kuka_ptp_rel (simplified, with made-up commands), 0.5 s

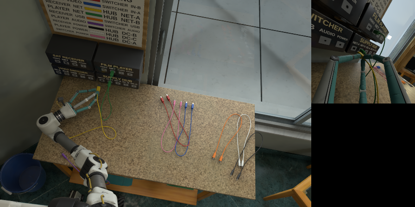R joints 35 -12 -69 46 -59 -102 -160, 652 -12 178, 71 -70 4, -70 -71 -3, 8, tips 0 -15 199, 7 4 200, -8 4 200. Torso joints 452. Base. Camera 17 -293 1419, 45 -3 -89, 11 -99 8

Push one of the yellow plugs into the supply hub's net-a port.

PTP_REL {A1 2.50, A2 -3.24, A3 1.30, A4 -7.02, A5 1.80, A6 0.85, A7 0.31}
GRIP(0.0)
